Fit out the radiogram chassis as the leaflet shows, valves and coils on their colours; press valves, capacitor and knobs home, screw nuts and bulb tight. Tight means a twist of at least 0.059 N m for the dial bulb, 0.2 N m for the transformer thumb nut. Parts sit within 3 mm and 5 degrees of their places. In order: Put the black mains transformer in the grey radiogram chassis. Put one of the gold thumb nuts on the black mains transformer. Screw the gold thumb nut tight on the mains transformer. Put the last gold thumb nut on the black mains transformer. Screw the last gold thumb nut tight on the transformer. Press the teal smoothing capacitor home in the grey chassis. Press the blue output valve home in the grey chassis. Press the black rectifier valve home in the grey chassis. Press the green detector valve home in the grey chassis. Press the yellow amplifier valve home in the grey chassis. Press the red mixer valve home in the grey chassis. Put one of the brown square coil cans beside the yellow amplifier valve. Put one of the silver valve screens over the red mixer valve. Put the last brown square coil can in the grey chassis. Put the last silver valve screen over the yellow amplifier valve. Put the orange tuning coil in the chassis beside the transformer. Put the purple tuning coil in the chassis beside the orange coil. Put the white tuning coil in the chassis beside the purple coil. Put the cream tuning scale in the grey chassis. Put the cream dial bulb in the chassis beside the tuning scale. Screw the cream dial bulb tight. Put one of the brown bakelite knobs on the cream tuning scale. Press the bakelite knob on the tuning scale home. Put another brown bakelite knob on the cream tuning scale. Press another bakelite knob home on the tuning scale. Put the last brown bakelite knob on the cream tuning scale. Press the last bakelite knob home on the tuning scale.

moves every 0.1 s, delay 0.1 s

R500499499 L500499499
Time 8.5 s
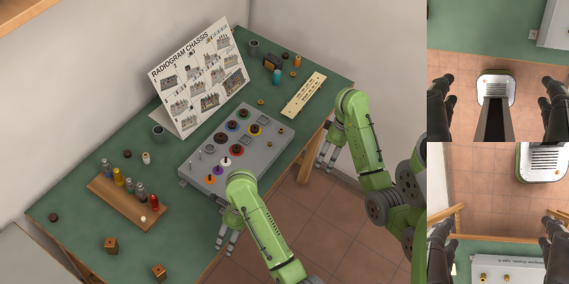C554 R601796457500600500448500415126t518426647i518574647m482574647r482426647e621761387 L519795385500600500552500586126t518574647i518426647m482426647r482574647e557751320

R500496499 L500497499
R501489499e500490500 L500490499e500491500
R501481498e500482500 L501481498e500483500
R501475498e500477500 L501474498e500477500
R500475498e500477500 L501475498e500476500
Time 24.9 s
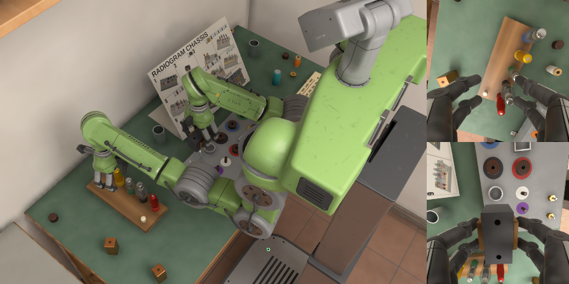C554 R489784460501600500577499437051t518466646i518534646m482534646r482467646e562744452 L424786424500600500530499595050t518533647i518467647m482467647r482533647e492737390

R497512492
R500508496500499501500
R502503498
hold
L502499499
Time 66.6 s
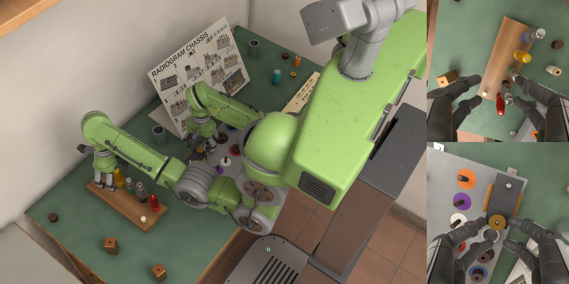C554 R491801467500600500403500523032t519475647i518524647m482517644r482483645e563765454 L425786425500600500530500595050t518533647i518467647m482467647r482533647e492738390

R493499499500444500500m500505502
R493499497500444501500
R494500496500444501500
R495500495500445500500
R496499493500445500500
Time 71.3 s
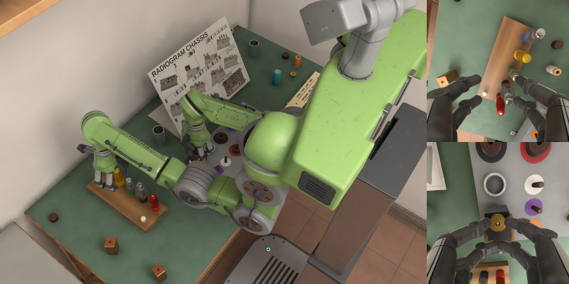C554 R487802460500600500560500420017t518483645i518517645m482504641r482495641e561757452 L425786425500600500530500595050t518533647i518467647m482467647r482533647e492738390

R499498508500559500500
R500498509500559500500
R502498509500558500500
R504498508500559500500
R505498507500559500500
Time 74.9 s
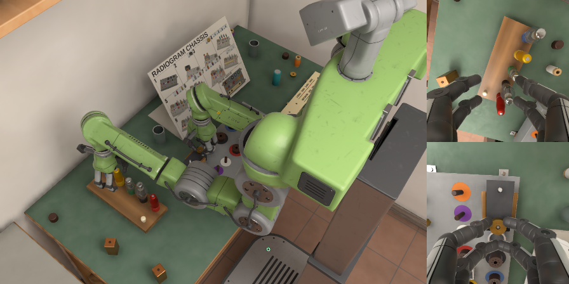C554 R492802465500600500416500554014t519485645i518515645m482505641r482495641e563766453 L424786424500600500530499595050t518533647i518467647m482467647r482533647e492738390

Ri500501500m500501500r500499500
Rt500499500i500501500
Rt500499499i500501499m500501499r500499499
R502501501500496500500t500499500i500502500m500502500r500498500
R501500504500479500500t500495500i500505500m500509502r500491502
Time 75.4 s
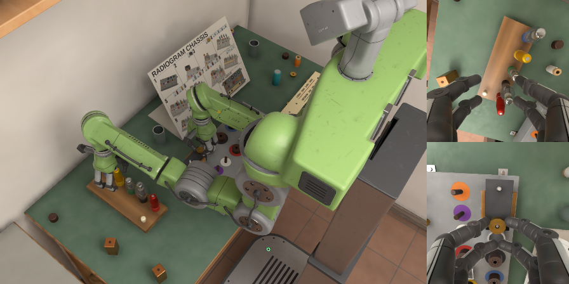C554 R492802465500600500415500553021t519481645i518519646m482508641r482492642e563766454 L424786425500600500530500595050t518533647i518467647m482467647r482533647e492738390

R499498506500459500500t500494501i500506501m500512504r500488504
R496498505500448500500i500504501m500512504r500489504
R495499502501450500500t500499501m500508503r500492503
R496499500500467500500m500505501
R499499499m500503501
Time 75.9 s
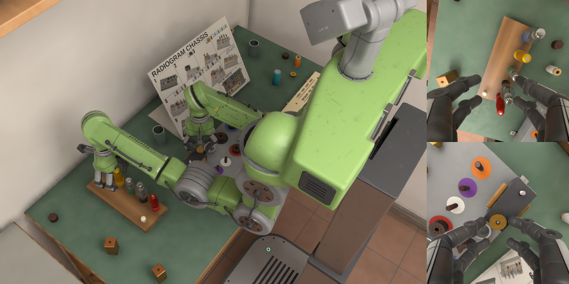C554 R490801467500600500401500483032t519476646i518524647m482522646r482478646e562764454 L425786425500600500530500595050t518533647i518467647m482467647r482533647e492738390

Rr500498500
hold
Rt500503500i500497500m500498500r500503500
Rt500508500i500491500m500492500r500509500
Rt500504500i500497500m500497500r500503500
Rt500510497i500485495m500485495r500514495
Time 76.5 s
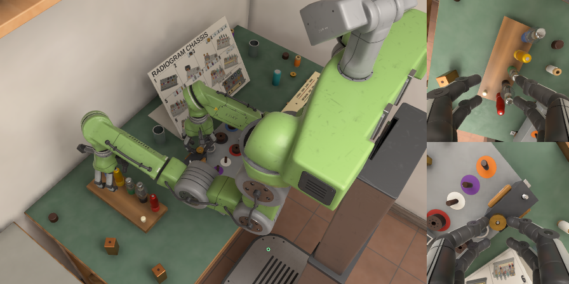C554 R489801467500600500402500482022t519481647i518520647m482518647r482482647e561764454 L425786425500600500530500595050t518533647i518467647m482467647r482533647e492738390

Rt499521489i500468483m500469484r500530484
Rt499532481i500455469m500458471r500541471
Rt500532480i500454468m500468476r500532476
Rt500533480i500453468m500468477r500532477
Rt500533481r500532478
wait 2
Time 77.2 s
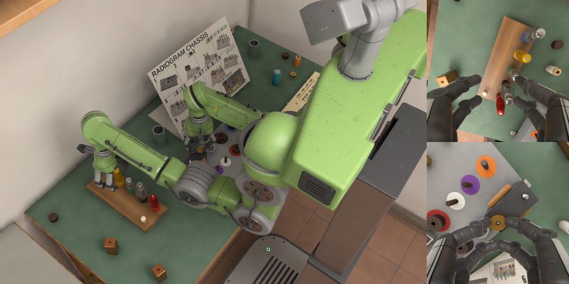C554 R490802467500600500402500482017t519484645i518517646m482505641r482496641e562764454 L425786425500600500530500595050t518533647i518467647m482467647r482533647e492738390

hold
R501498500500501500500
R502498500500510500500
R504498500500520500500e502497500 Le499501501
R505498500500526500500
R505498500500526500500
R504498499500517501500
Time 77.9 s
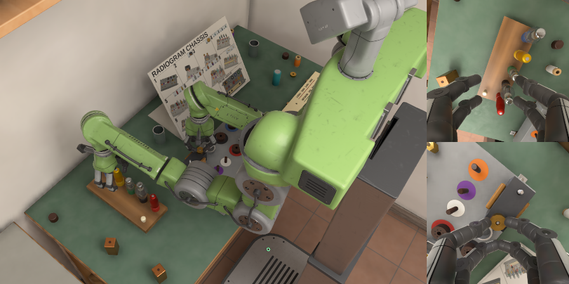C554 R491802467500600500400500509017t518484645i518517645m482505641r482496641e563764454 L425786425500600500530500595050t518533647i518467647m482467647r482533647e492739390

hold
hold
R501499500
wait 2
Rt501526487i499463479m500474484r500525484
Rt501509497i500486495m500490496r500509496
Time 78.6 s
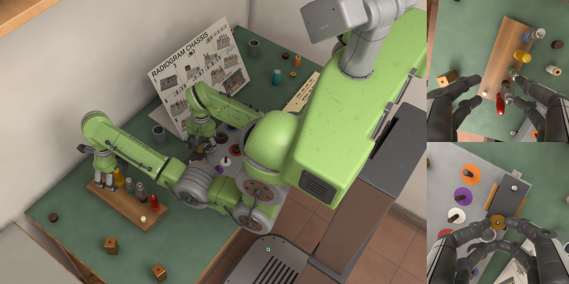C554 R491801467500600500402500518018t517483646i518517646m482506642r482495641e563764454 L425786425500600500530500595050t518533647i518467647m482467647r482533647e492739390

Rt500499500i500500501m500499500r500500501
Rt500499500i500501500m500501500r500499500
Rt500499499i500501499m500501499r500499499
Rt500499499i500502499m500501499r500499499
Rt501495500i500505500m500508501r500493501
R502498502500499500500t501489500i500509500m500515503r500484503
R505492515500493500500t501492501i500507501m500516504r500483504
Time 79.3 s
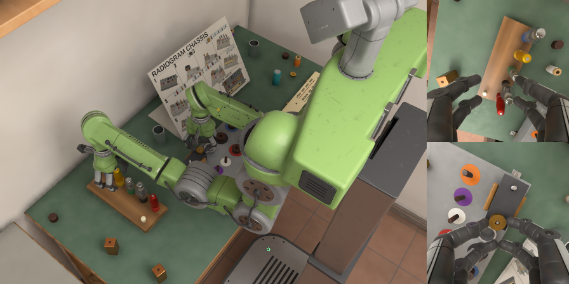C554 R491801467500600500402500519029t517478645i518522646m482512643r482489642e563764454 L425786425500600500530500595050t518533647i518467647m482467647r482533647e492739390

R508486530500486500500t501497501m500512503r500487503
R512488544500480500500m500507502r500493502
R513494552500476500500m500504501r500496501
R514498556500474500500
R514498557501473500500
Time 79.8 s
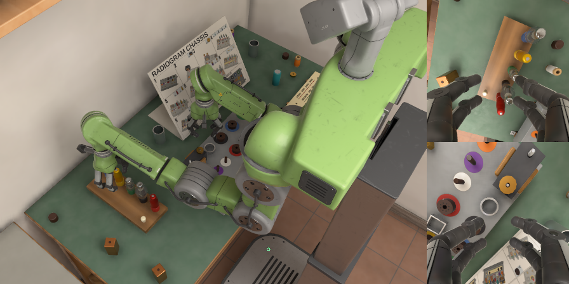C554 R495797486499600500401499489040t518472647i518528647m482527647r482473646e563760461 L425786425500600500530499595050t518533647i518467647m482467647r482533647e492739390

R514498557501473500500
R514499556501473500500
R516499555501473500500
R519499554501473500500
R523499552501472500500
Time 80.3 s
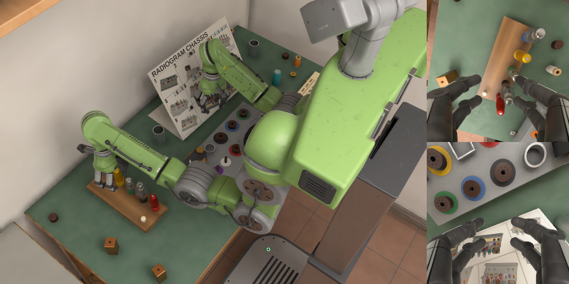C554 R502797515500600499417499444040t519472647i518528647m482527647r482473646e562755472 L425786425500600500530499595050t518533647i518467647m482467647r482533647e492739390

R527499551501471500500
R531500549501471500500
R534500546501472500500
R538501543502472500500
R541501540502471500500
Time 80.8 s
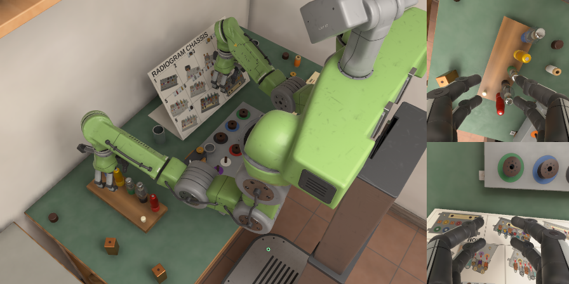C554 R516797541500600499454499411040t519472647i518528647m482527647r482473646e565751483 L425786425500600500530500595050t518533647i518467647m482467647r482533647e492739390

R544502536501472500500
R547502533501473500500
R550503529501473500500
R551503526501474500500
R552503524501474500500
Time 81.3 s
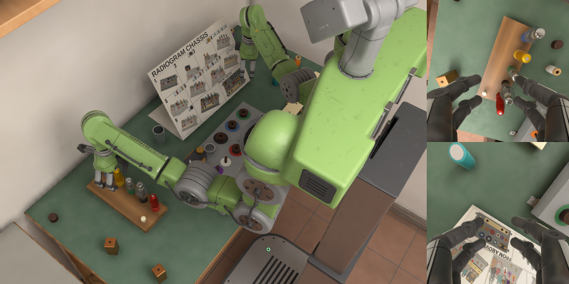C554 R539799559499600500502500400040t519472647i518528647m482527647r482473646e573749490 L425786425500600500530500595050t518533647i518467647m482467647r482533647e492739390

R553503523501475499500
R553503522501475499500
R553504522501475499500
R552508522501475500500
R550514521501476500500
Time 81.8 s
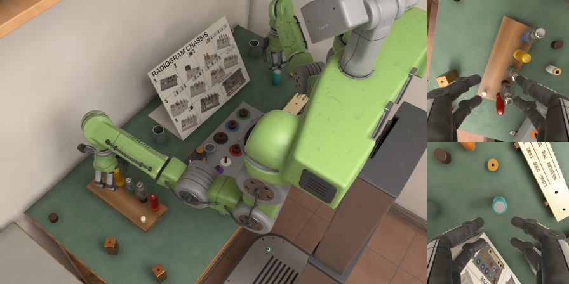C554 R566802571500600500545500410040t519472647i518528647m482527647r482473646e582746497 L425786425500600500530500595050t518533647i518467647m482467647r482533647e492739390

R542525517501480499500
R533534513501485499500
R521538507501490500500
R511534504501495500500
R503526500
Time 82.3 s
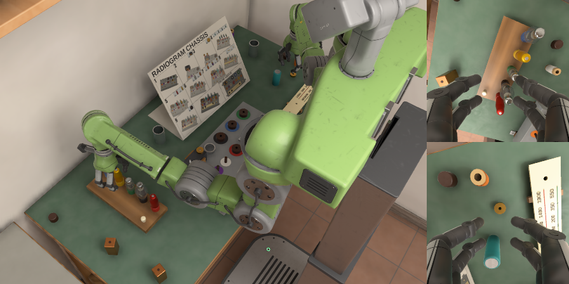C554 R583817579499600499568500427040t519472647i518528647m482527647r482473646e588747503 L425786425500600500530500595050t518533647i518467647m482467647r482533647e492739390

R500517499
R499509498501500500500
hold
hold
hold
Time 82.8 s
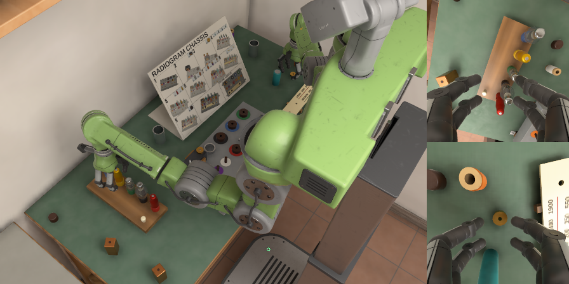C554 R583823579500600500568500427040t519472647i518528647m482527647r482473646e588748503 L425786425500600500530500595050t518533647i518467647m482467647r482533647e492739390

hold
hold
R499498498
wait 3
R502505496
R502511495
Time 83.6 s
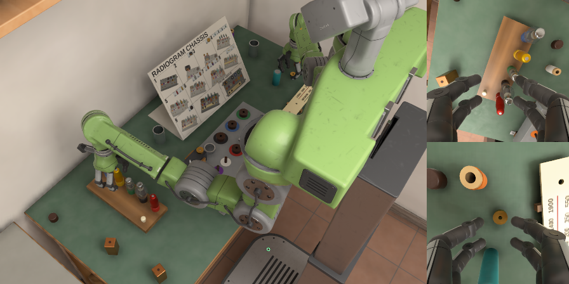C554 R583823579500600500568500427040t519472647i518528647m482527647r482473646e588748503 L425786425500600500530500595050t518533647i518467647m482467647r482533647e492739390

R502513495
R501510498
R500505499
R500501499
hold
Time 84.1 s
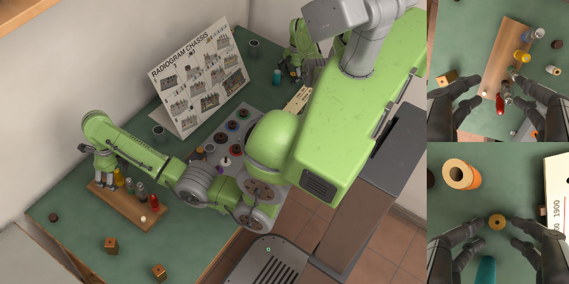C554 R584829578500600500568500427040t519472647i518528647m482527647r482473646e588749503 L425786425500600500530500595050t518533647i518467647m482467647r482533647e492739390

hold
Rt500505500i500494500m500494500r500505500
Rt500511500i500489500m500489500r500511500
Rt500503499i500495499m500495499r500505499
Rt500515495i500478492m500479492r500522492
Rt500504500i500496500m500496500r500503500
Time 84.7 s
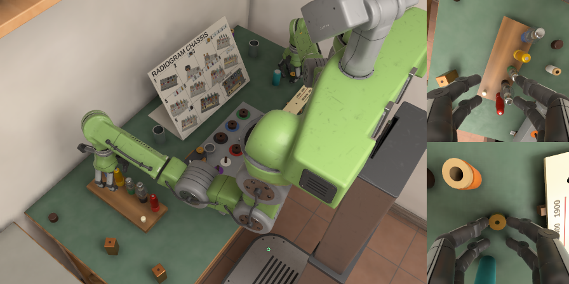C554 R584828578500600500568500427020t518481645i518517645m482516645r482484644e588749503 L425786425500600500530500595050t518533647i518467647m482467647r482533647e492739390

Rt500497501i500503501r500500502
Rt500509496i500484494m500492497r500508497
Rt500522489i500466481m500472484r500528484
R499487498t500529485i500460476m500466477r500534477
R497465497500499499500t500527487i500464479m500475484r500525484
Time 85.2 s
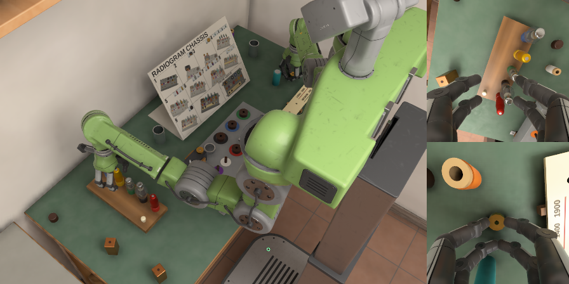C554 R584827578500600500568500427017t519482645i518515645m482505641r482495641e588749502 L425786425500600500530500595050t518533647i518467647m482467647r482533647e492739390

R491449492500496499500r500525485
R483446485500492500500i500465480m500477486r500524486
R474454477500488500500t500525488i500466482m500478487r500523487
R465464472499484500500i500467483m500478488r500522488
R459477468499481500500t500523489i500468483m500479488r500520488
